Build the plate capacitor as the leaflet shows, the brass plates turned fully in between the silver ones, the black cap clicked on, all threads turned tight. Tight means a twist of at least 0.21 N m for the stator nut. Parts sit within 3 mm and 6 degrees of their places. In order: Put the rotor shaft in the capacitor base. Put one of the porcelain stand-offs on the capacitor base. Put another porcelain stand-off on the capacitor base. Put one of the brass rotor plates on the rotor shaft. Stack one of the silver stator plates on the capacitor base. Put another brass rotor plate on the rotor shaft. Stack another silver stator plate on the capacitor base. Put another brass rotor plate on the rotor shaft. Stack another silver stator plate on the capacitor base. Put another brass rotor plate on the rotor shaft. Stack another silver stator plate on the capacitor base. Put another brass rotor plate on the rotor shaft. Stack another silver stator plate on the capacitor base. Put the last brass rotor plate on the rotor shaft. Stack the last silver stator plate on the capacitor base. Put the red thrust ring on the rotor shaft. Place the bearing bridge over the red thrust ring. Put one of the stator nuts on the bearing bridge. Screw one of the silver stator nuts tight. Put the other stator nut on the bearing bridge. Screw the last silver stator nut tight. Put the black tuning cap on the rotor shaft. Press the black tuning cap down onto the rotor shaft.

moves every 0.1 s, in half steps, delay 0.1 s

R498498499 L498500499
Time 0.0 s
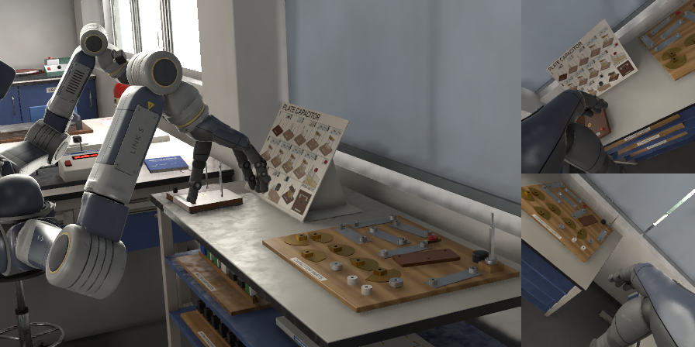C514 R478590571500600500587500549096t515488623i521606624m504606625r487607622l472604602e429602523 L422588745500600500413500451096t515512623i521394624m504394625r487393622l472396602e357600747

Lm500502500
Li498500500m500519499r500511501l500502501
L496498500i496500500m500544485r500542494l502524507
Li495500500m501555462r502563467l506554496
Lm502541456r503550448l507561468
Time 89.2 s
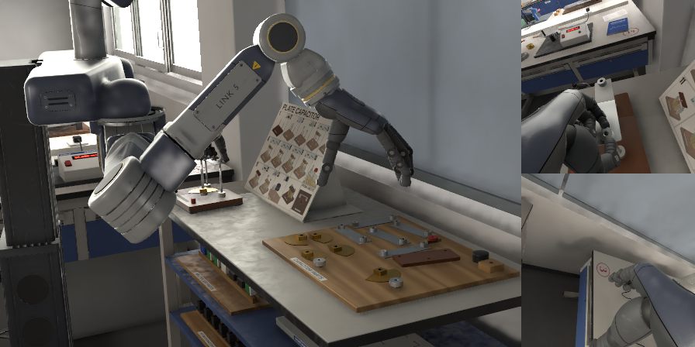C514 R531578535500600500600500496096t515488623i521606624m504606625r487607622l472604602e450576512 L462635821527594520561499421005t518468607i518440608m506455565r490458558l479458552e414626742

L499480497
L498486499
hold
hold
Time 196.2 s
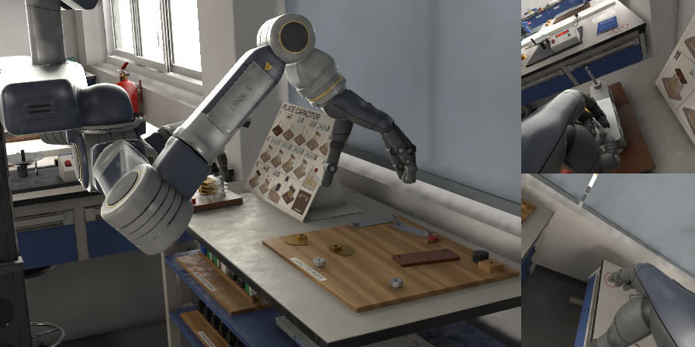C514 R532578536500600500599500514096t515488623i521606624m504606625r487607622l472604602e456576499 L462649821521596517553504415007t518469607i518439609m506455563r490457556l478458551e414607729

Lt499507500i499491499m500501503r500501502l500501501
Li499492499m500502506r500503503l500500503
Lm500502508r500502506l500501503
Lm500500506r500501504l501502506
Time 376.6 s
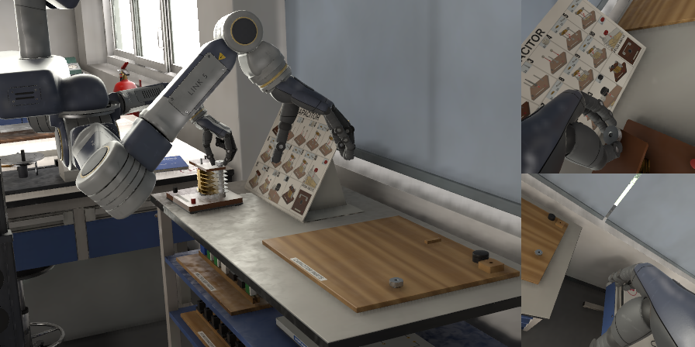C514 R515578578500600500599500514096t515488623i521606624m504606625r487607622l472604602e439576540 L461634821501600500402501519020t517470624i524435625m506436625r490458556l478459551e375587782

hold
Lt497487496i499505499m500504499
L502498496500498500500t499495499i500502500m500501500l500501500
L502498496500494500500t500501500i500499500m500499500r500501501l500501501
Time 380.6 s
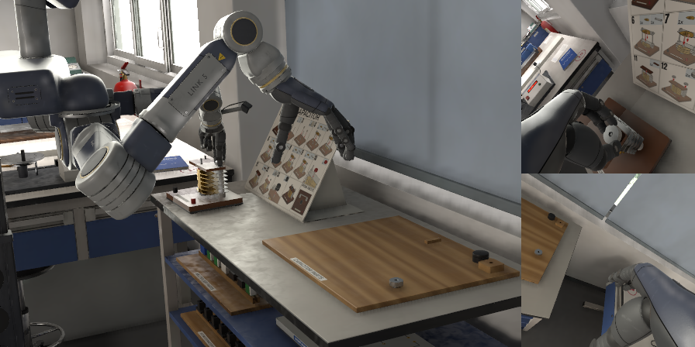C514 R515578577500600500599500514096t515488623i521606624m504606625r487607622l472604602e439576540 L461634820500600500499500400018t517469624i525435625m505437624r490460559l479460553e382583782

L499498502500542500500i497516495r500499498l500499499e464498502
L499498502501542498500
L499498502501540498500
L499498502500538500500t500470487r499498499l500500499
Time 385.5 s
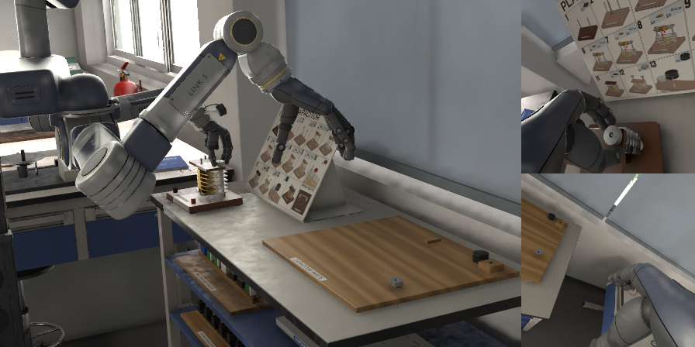C514 R515578578500600500599500514096t515488623i521606624m504606625r487607622l472604602e439576540 L461634820500600500443500418032t515477624i524430625m506430625r490459565l478461559e369591781

hold
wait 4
L498498499500504500500t500497500i500503500m500502500
L498498499500506500500t500495500i500505500m500504500
L498498499500506500500
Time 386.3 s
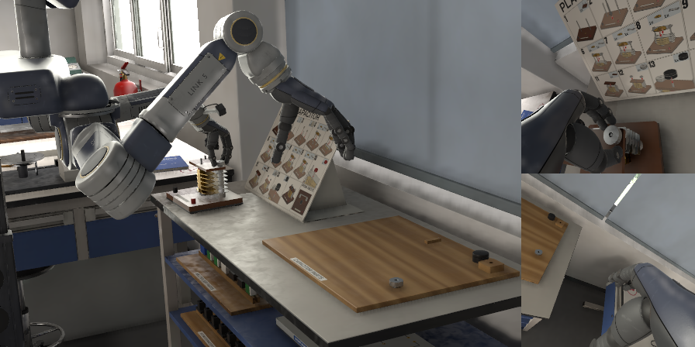C514 R515578578500600500599500513096t515488623i521606624m504606625r487607622l472604602e439576540 L461634820500600500442500419029t515475624i524432625m506431625r490460566l478461559e369591781

L498500499500506500500t500496500i499505500m500504500
L498500499500508500500t500496500i499500500m500504500
L498498499500508500500t499500500i500501500m500499500
L498498499500508500500t501488497i499507498m500504498r500500499l501500499
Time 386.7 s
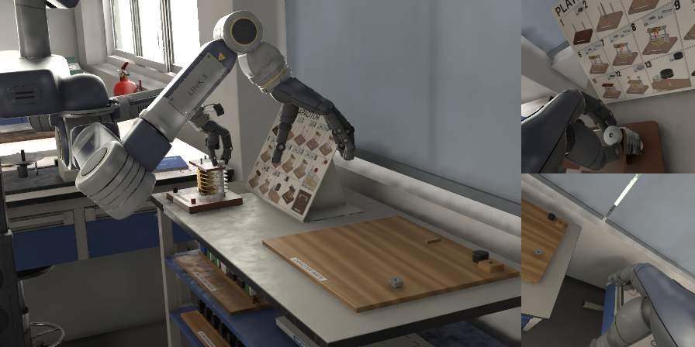C514 R515578578500600500599500513096t515488623i521606624m504606625r487607622l472604602e439576540 L461634820500600500437500422023t515472625i524434626m506435625r490460566l478461559e368592781

L498500499501510498500t502478492i499512496m500509496r500500497l501500497
L498500499501514498500t502477492i498513496m500511496
L498498499500522500500t501476491i498513496r500500497
L500498500500532500500t501474490i498515496m500511496r500500497l501500498
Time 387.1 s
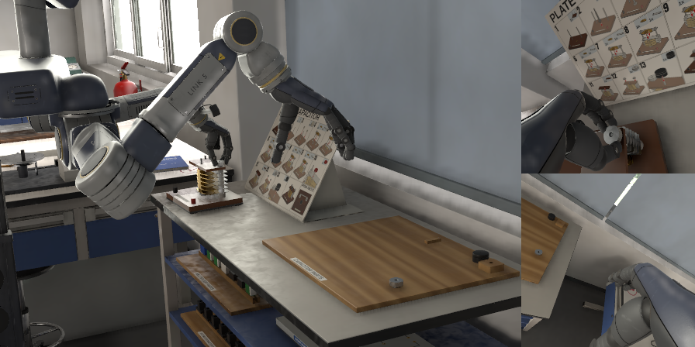C514 R515578578500600500599500514096t515488623i521606624m504606625r487607622l472604602e439576540 L461634820500600500430500428020t517470624i524435625m506436624r490460563l479460557e367592781

L501498498500540500500t501471488i498517494m500512495l501499498
L502498496500544500500t501469487i497518494r500500497l500499498
L502498496499544497500l500500498
L501498498499544497500t500473489i497515495m500510496r500499497l500500498e506500501
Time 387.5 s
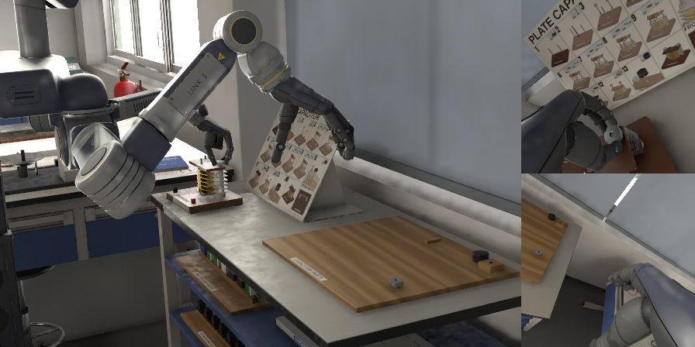C514 R515578578500600500599500514096t515488623i521606624m504606625r487607622l472604602e439576540 L461634820500600500413500452018t518470624i524435625m506437624r490460560l479460554e366594780

L501498498500542500500t499470487i498517494m500511495l500499498
L502498496502528501500
Lt496470487r499499499l500499499
Lt495470487l500499499
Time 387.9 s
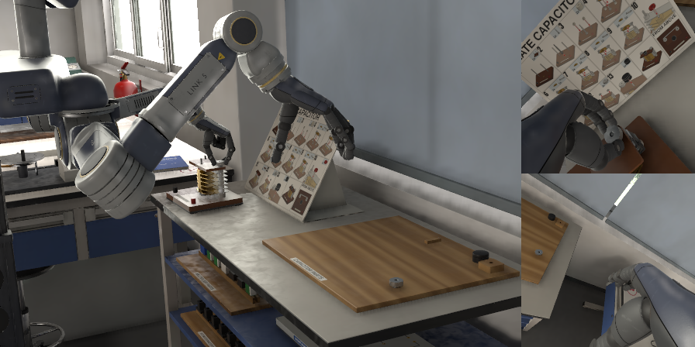C514 R515578578500600500599500514096t515488623i521606624m504606625r487607622l472604602e439576540 L461634821500600500404500473018t521469624i524435625m506438624r490459557l478459552e368594780

hold
Lt494470487r500499499
hold
hold
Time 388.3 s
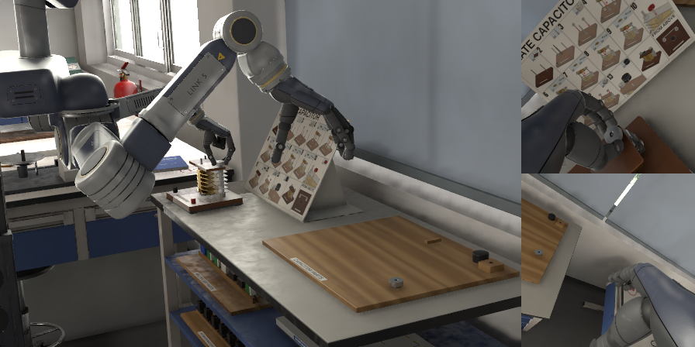C514 R515578578500600500599500514096t515488623i521606624m504606625r487607622l472604602e439576540 L461634821500600500404500473018t520470624i524435625m506438624r490458556l478458551e368594780

hold
Lt493470487r500499499
hold
hold
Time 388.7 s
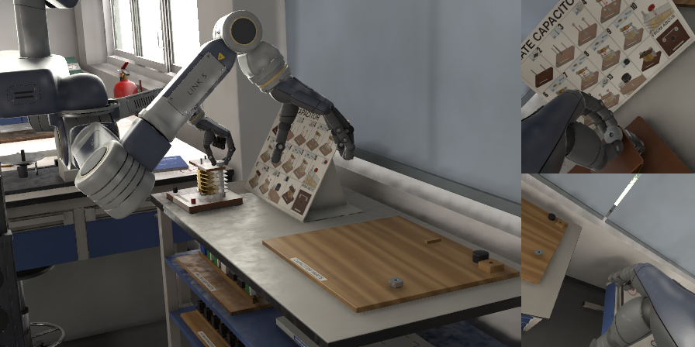C514 R514578578500600500599500514096t515488623i521606624m504606625r487607622l472604602e439576540 L461634821500600500404500473018t519470624i524435625m506438624r490457556l478458551e368594780

hold
hold
hold
Lt493470487i497516494
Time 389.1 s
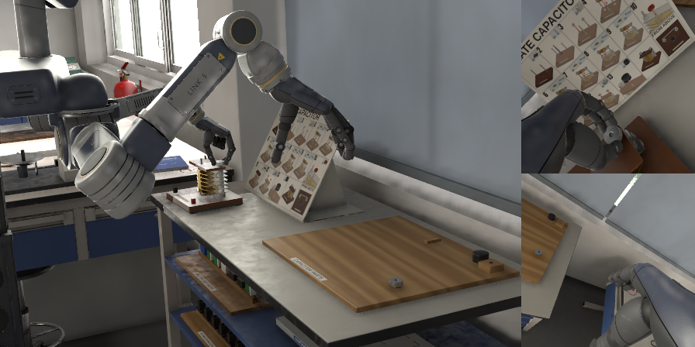C514 R515578578500600500599500513096t515488623i521606624m504606625r487607622l472604602e439576540 L461634821500600500404500473018t518470624i524436625m506437624r490457556l478458551e368594780

hold
hold
hold
hold
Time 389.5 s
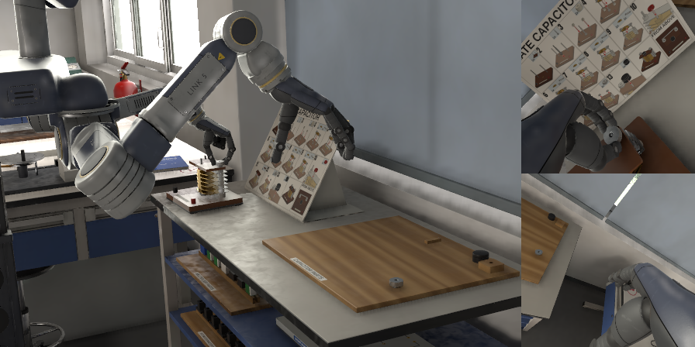C514 R515578578500600500599500513096t515488623i521606624m504606625r487607622l472604602e439576540 L461634820500600500404500473018t516470624i524436625m506437624r490457556l478458551e368594780

hold
hold
hold
hold
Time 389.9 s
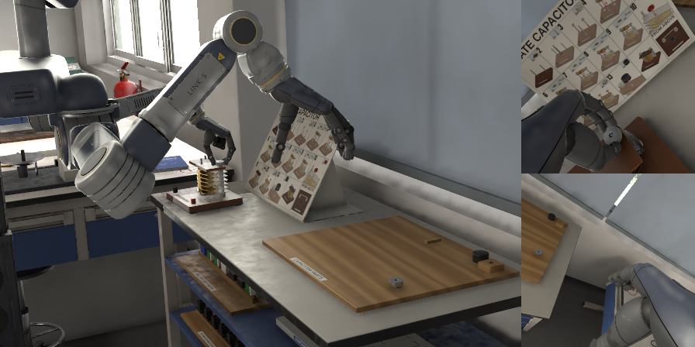C514 R515578578500600500599500513096t515488623i521606624m504606625r487607622l472604602e439576540 L461634820500600500404500473018t515470624i524436625m506437624r490457556l478458551e368594780

hold
hold
hold
hold
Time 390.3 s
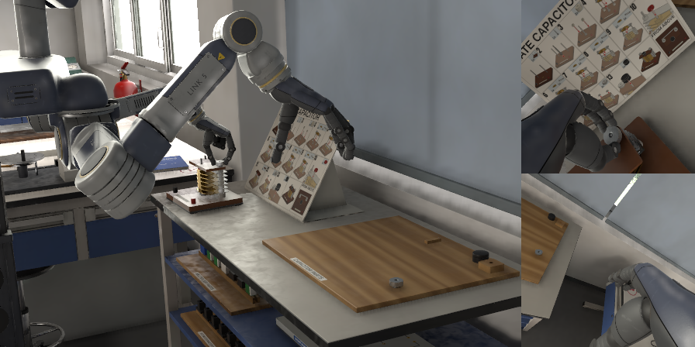C514 R515578578500600500599500514096t515488623i521606624m504606625r487607622l472604602e439576540 L461634820500600500404500474018t514470624i524436625m506437624r490457556l478458551e368594780

hold
hold
hold
hold
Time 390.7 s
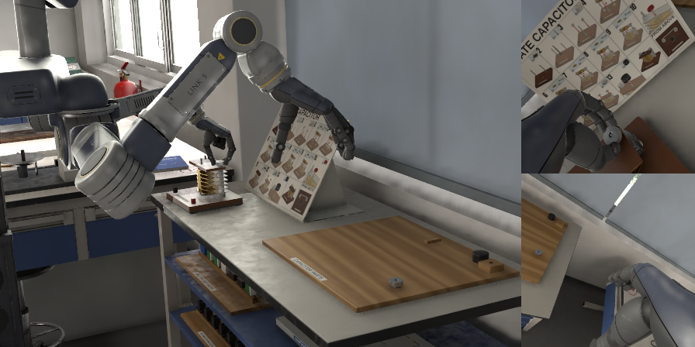C514 R515578578500600500599500514096t515488623i521606624m504606625r487607622l472604602e439576540 L461634820500600500404500474018t514470624i524436625m506437624r490457556l478458551e368594780

hold
hold
hold
hold
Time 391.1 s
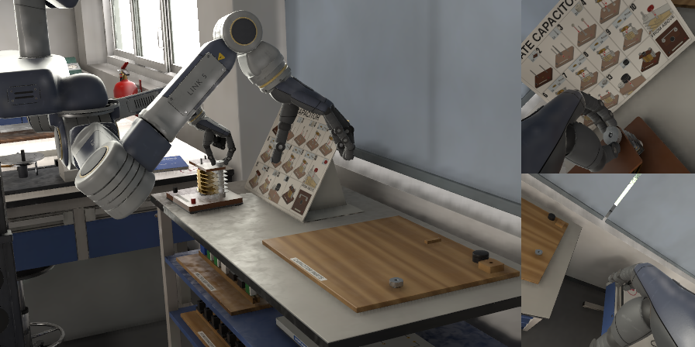C514 R515578578500600500599500514096t515488623i521606624m504606625r487607622l472604602e439576540 L461634820500600500404500474018t514470624i524436625m506437624r490457556l478458551e368594780

hold
Lt499470487i498515495
hold
hold
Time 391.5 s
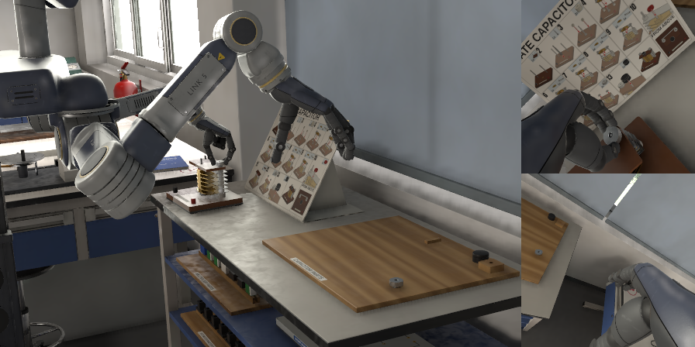C514 R515578578500600500599500514096t515488623i521606624m504606625r487607622l472604602e439576540 L461634820500600500404500474018t514470624i524437625m506437624r490457556l478458551e368594780

hold
hold
hold
hold
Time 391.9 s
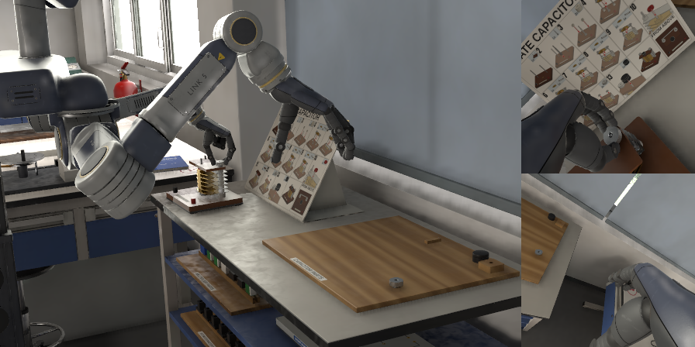C514 R515578578500600500599500514096t515488623i521606624m504606625r487607622l472604602e439576540 L461634820500600500404500474018t514470624i525437625m506437624r490457556l478458551e368594780

hold
Lt500470487
hold
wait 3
Lt501469487
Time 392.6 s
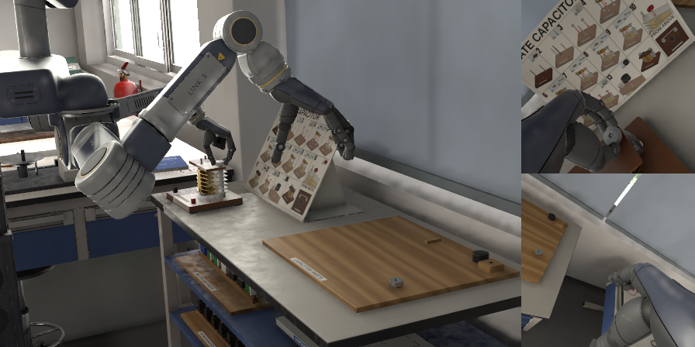C514 R515578578500600500599500514096t515488623i521606624m504606625r487607622l472604602e439576540 L461634820500600500404500474018t514470624i525437625m506437624r490457556l478458551e368594780

hold
hold
hold
hold
hold
Lt502469487
hold
hold
hold
hold
hold
Lt503469487
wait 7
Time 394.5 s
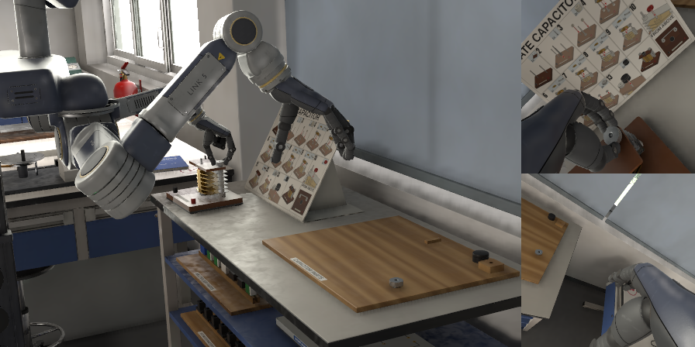C514 R515578578500600500599500514096t515488623i521606624m504606625r487607622l472604602e439576540 L461634820500600500403500474018t515470624i525437625m506437624r490457556l478458551e368594780

hold
Lt504469487i497515494
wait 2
Lt502482494i498508497m500506497
Lt500498500i500501500m500501500
L499496497t500501500i500499500m500499500
Lt500502500i500497500m500497500
Lt500502499i500496500m500496500
Lt500506499i500493500m500493500r500501502l500501501
Lt500506500r500502504l500502503
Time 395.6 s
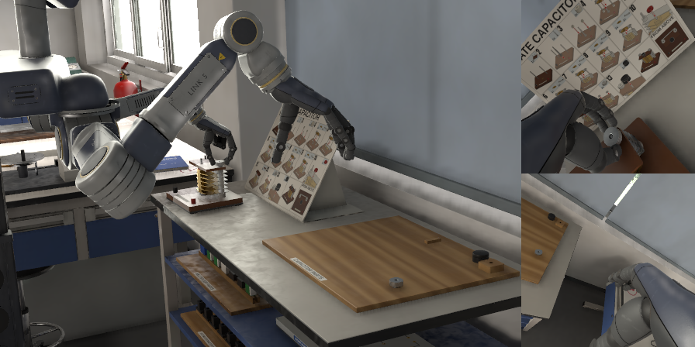C514 R515578578500600500599500513096t515488623i521606624m504606625r487607622l472604602e439576540 L462634820500600500403500474025t514474624i525434625m506434624r490457556l478458551e368594780

Lt501504501i499496501m500496501r500502507l501502506
Ll500501504
Li499499500l500500502
L498486499t500499500r500500502l500500502
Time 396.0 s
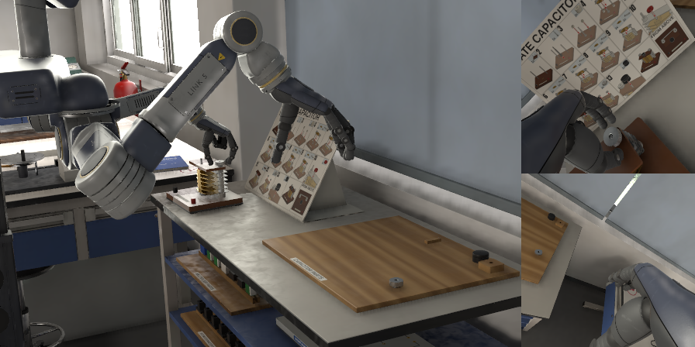C514 R515578578500600500599500513096t515488623i521606624m504606625r487607622l472604602e439576540 L462633820500600500403500474037t515480624i524428626m506428625r490459562l478460556e368594780

L500460496r500500502
L510448476500502500500r500500502
L527458442500504500500r500500502l501500501
L540474417500508500500e514488504
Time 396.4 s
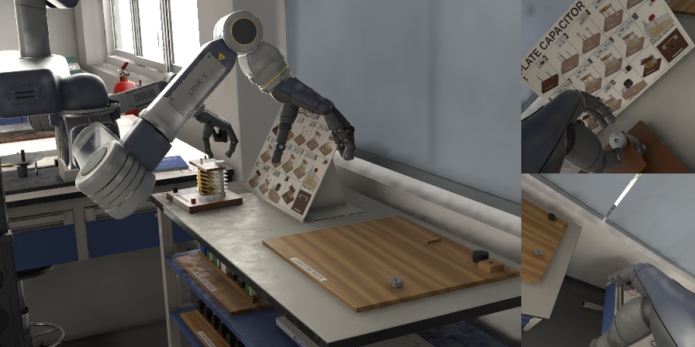C514 R515578578500600500599500514096t515488623i521606624m504606625r487607622l472604602e439576540 L462627818500600500403500474036t515479624i524428625m506428625r490459564l478460558e368591781

L547490407500510500500l500500501e518490503
L548500405500510500500l500501501e525496502
L545506406498510499500e530504500
L545506406498510499500e533504499
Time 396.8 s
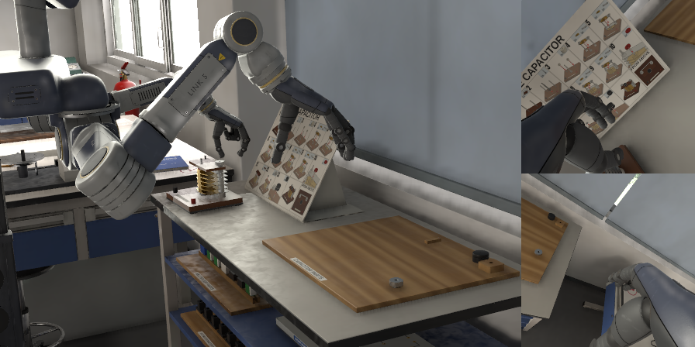C514 R515578578500600500599500513096t515488623i521606624m504606625r487607622l472604602e439576540 L472624799500600501402500481036t515479624i524428625m506428625r490459566l478460559e372589782

L547506407500508500500e542502499
L548508405500508500500e547502496
L546508404500510500500e550500495
L545508406500510500500e553500493
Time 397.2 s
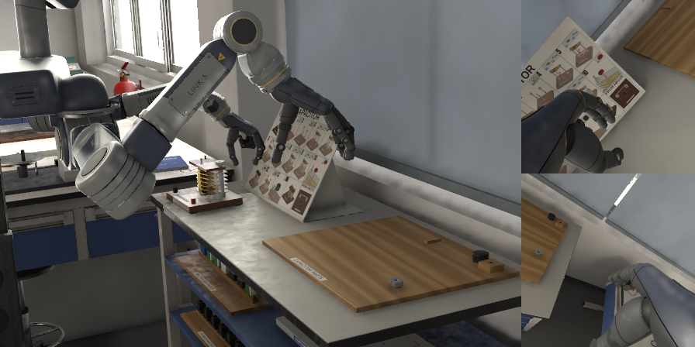C514 R515578578500600500599500514096t515488623i521606624m504606625r487607622l472604602e439576540 L483626778500600500401500487036t515479624i524428625m506428625r490459566l478461559e380590781

L546510409500508500500e559502489
L545510406498508499500e563500486
L545510406498510499500e564500482
L547512407501510498500e566498478
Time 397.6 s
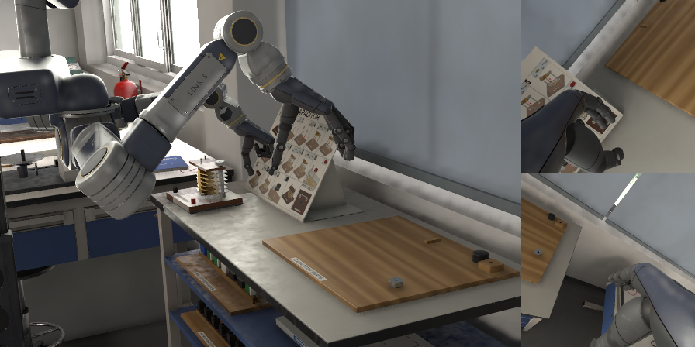C514 R515578578500600500599500513096t515488623i521606624m504606625r487607622l472604602e439576540 L493628757500600500400500494036t515479624i524428625m506428625r490459566l478461559e393590779

L547514407501508498500
L544512408500508500500
L544514408500510500500
L544516408501510498500e568500458
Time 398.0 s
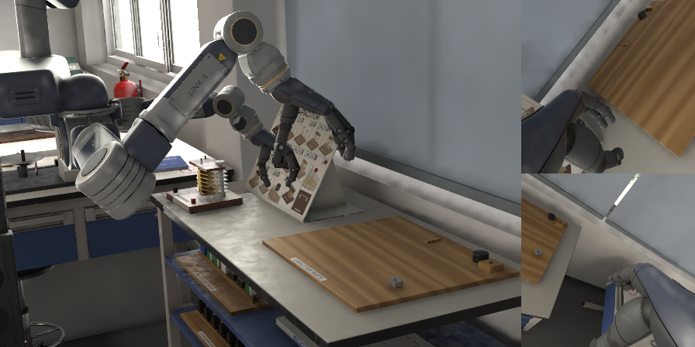C514 R515578577500600500599500513096t515488623i521606624m504606625r487607622l472604602e439576540 L504631737500600500400500501036t515479624i524428625m506428625r490459566l478461559e408590773

L544518408501508498500e566498454
L543520410498508499500e563502449
L543520410498510499500e562506442
L543520410501510498500e560504437
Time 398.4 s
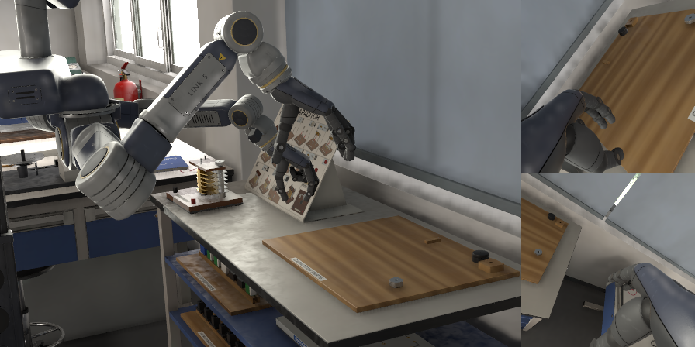C514 R515578577500600500599500513096t515488623i521606624m504606625r487607622l472604602e439576540 L514635716500600500400500508036t515479624i524428625m506428625r490459566l478461559e422590763

L543522410501508498500e558502431
L543522410498508499500e554504425
L543522410498510499500e550504419
L543526410501510498500e544506412
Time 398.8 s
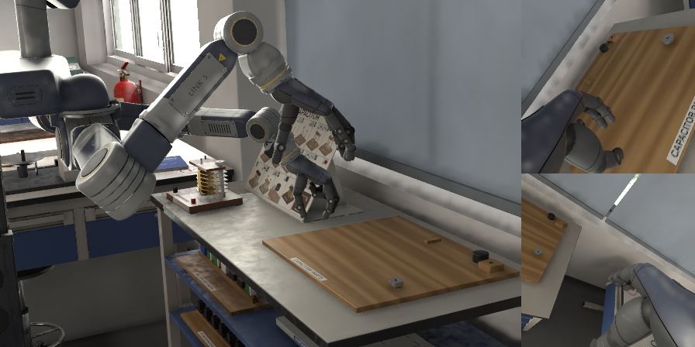C514 R515578577500600500599500513096t515488623i521606624m504606625r487607622l472604602e439576540 L524640696499600500401499515036t515479624i524428625m506428625r490459566l478461559e435590747

L543530412501510498500e539508406
L536536426501508498500e530508411
L524542449e517512431
L511536474e508514456
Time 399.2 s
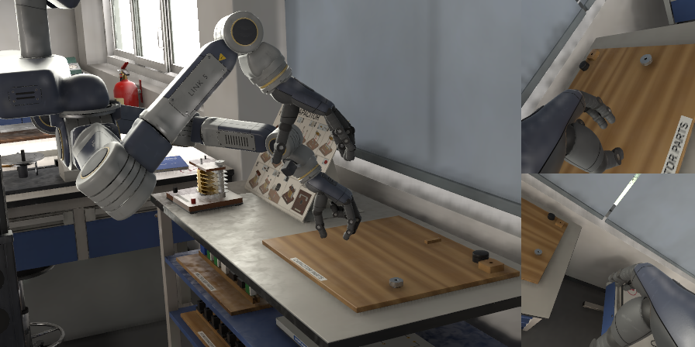C514 R515578577500600500599500513096t515488623i521606624m504606625r487607622l472604602e439576540 L534647677499600501403499522036t515479624i524428625m506428625r490459566l478461559e443592728

L503518493e500510480
Le501502494
L497498503498500499500
hold
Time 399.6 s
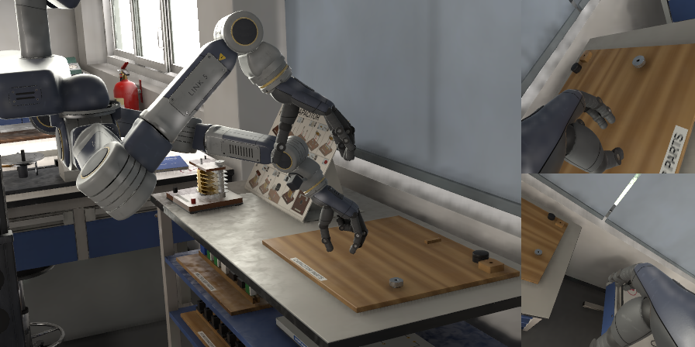C514 R515578577500600500599500513096t515488623i521606624m504606625r487607622l472604602e439576540 L536653673500600501403500523036t515479624i524428625m506428625r490459566l478461559e444593722

hold
hold
hold
L497498503
L496498505
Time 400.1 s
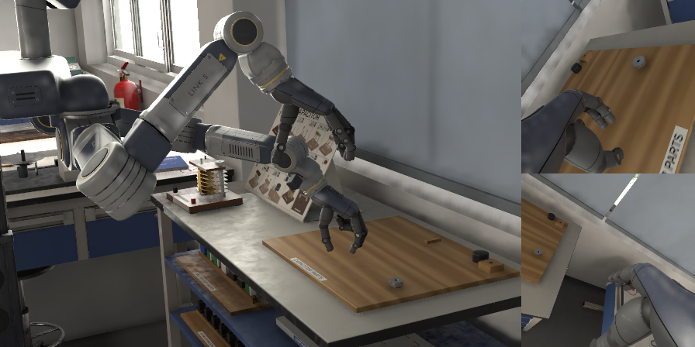C514 R515578577500600500599500513096t515488623i521606624m504606625r487607622l472604602e439576540 L536652673500600500403500523036t515479624i524428625m506428625r490459566l478461559e444593723

hold
hold
hold
B503499497
B512495487
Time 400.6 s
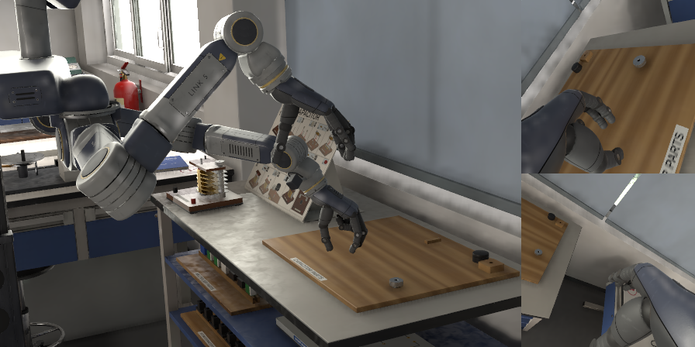C514 R515578577500600500599500514096t515488623i521606624m504606625r487607622l472604602e439576540 L536652674500600500403500523036t515479624i524428625m506428625r490459566l478461559e444594723

B525490472
B535485460
B540483455
B538483457
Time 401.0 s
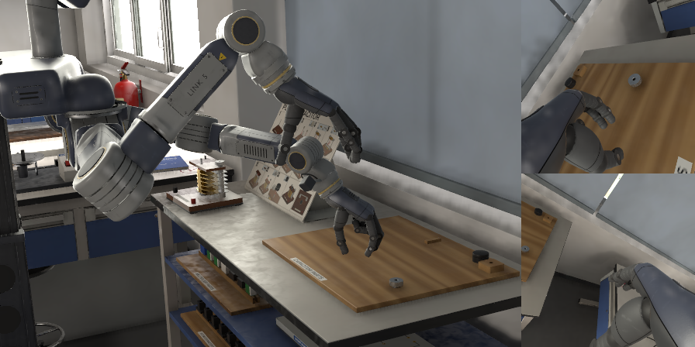C514 R518577567500600500600500506096t515488623i521606624m504606625r487607622l472604602e441576536 L546652662500600500405500530036t515479624i524428625m506428625r490459566l478461559e460594717

B531486465
B519492478
hold
hold
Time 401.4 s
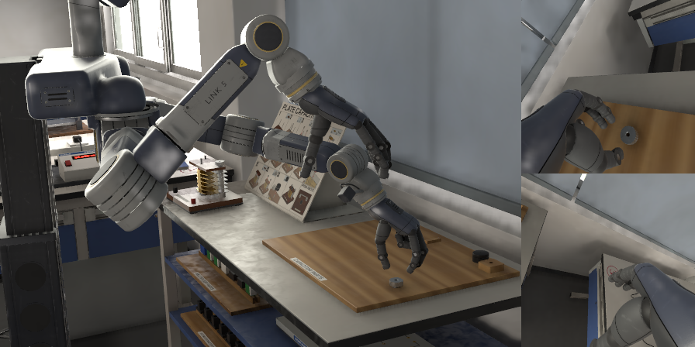C514 R526579551499600500600501495096t515488623i521606624m504606625r487607622l472604602e442576529 L563653642499600500408499540036t515479624i524428625m506428625r490459566l478461559e481593708

hold
hold
hold
hold
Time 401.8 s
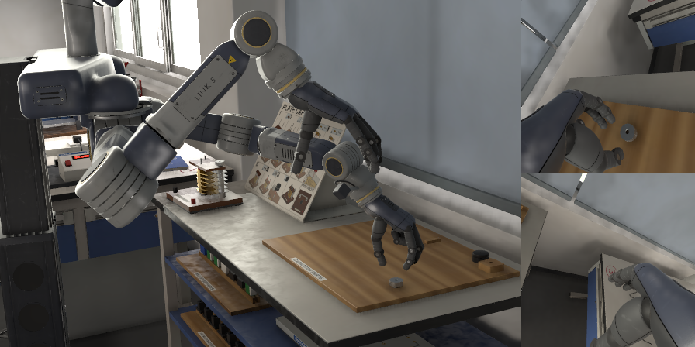C514 R523577552500600500600500495096t515488623i521606624m504606625r487607622l472604602e442576529 L561652643500600500408500540036t515479624i524428625m506428625r490459566l478461559e480594708

hold
hold
hold
hold
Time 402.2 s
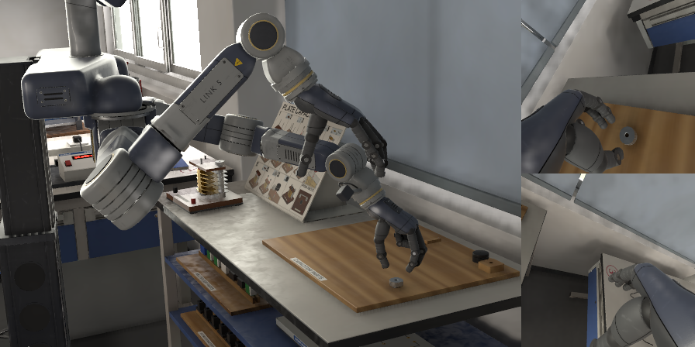C514 R524578552500600500600500495096t515488623i521606624m504606625r487607622l472604602e442576529 L562653643500600500408500540036t515479624i524428625m506428625r490459566l478461559e481594708

L494512489
L490526478
L490534483
L492530492
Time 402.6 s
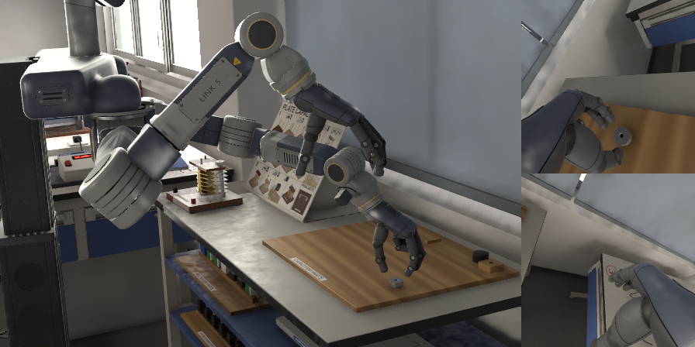C514 R524578552500600500600500495096t515488623i521606624m504606625r487607622l472604602e442576529 L561655640500600500408500540036t515479624i524428625m506428625r490459566l478461559e480595706

L496518500
hold
hold
hold
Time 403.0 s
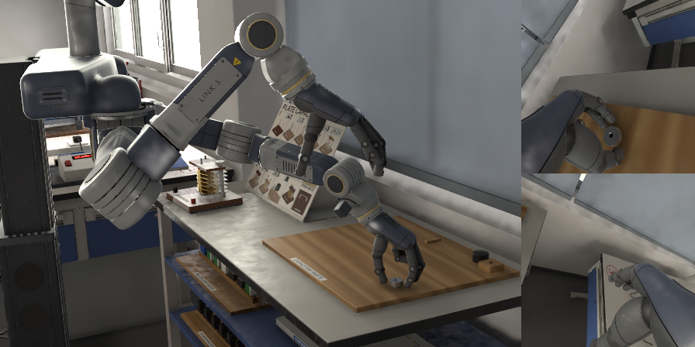C514 R524578552500600500600500495096t515488623i521606624m504606625r487607622l472604602e442576529 L560660639500600500408500540036t515479624i524428625m506428625r490459566l478461559e480597704

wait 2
Lt500495500i500504500m500505500
hold
Lt500495500i500504500m500505500
Lt500495500i500504500m500505500
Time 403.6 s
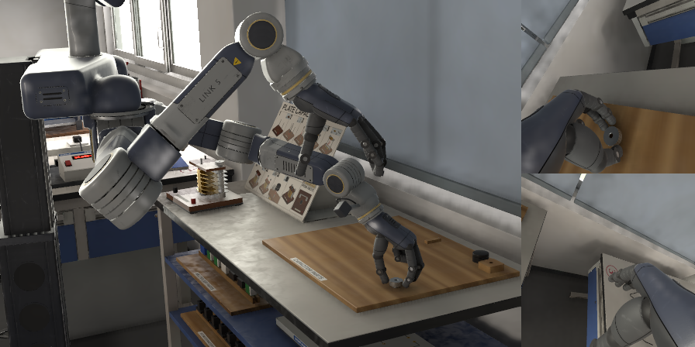C514 R524578552500600500600500495096t515488623i521606624m504606625r487607622l472604602e442576529 L560660639500600500408500540028t515475624i524431625m506432625r490459566l478461559e480597704

Lt500496500i500504500m500505500
Lt500495500i500504500m500505500
Lt500501499i500504500m500500499
Lt500498499i499500500m500502499
Lt500491498i499502499m500505498r500500499l500500499
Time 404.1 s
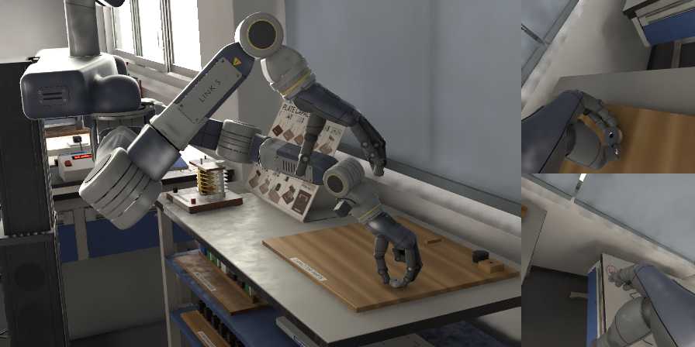C514 R524578552500600500600500495096t515488623i521606624m504606625r487607622l472604602e442576529 L560660639500600500408500540022t515473625i524435625m506435626r490459566l478461559e480597704

Lt501484496i499504498m500507497r500500497l501500497
Lt501486497m500507498
Li500505499r500500497l501499497
Lr500500497l501499497
